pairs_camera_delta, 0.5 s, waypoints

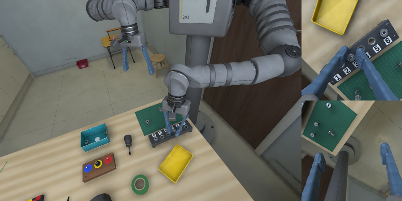R -58 -145 635, 12 72 68, -91 -20 37, 124. L 101 135 593, 3 84 54, -89 -23 40, 17. Camera 564, -12 -72 -69

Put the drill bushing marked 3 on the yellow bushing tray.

R: position x=+0 y=+0 z=+0 | L: position x=-9 y=-11 z=-44 rotation rx=+0.0 ry=-0.1 rz=+0.0 grip=-6
